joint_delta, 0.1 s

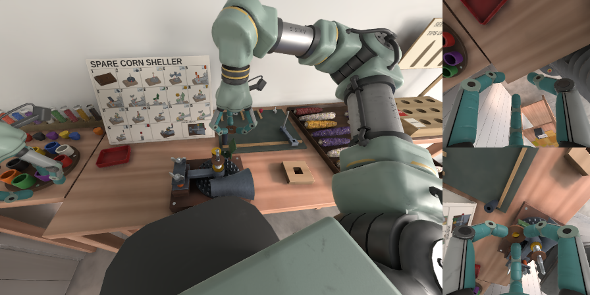R joints 110 43 -85 118 -111 123 53, 399 -183 143, 1 0 -100, -95 31 -1, 29, tips 0 -23 132, 19 11 132, -19 10 132. L joints 123 55 -100 118 -106 118 -83, 395 267 148, 1 0 -100, -27 -96 -1, 45, tips 0 30 146, 27 -15 147, -26 -16 146. Torso joints 195. Base. Head -22 47. Camera 99 -30 430, 63 -26 -73, -37 -93 0

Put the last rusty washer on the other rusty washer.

R511427564533548517614485t500503499i495497498m504498498 L500500500500500500500501t500500500i500500500m500500500 B500500500
